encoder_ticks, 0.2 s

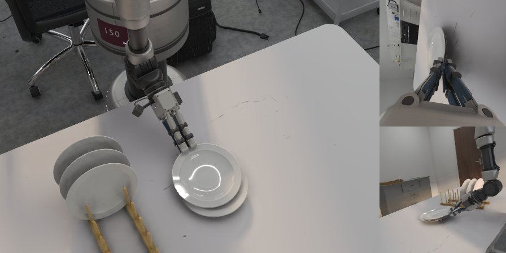R joints -26 64 122 -23 -65 87, 468 321 54, 54 67 -51, -32 -40 -86, 8. Torso joints 59. Camera 1203 591 1227, -55 -19 -81, -31 95 -2
1747,2776,3440,1783,1309,3037,8,59

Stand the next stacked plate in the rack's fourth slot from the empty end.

1747,2776,3437,1781,1313,3039,20,59
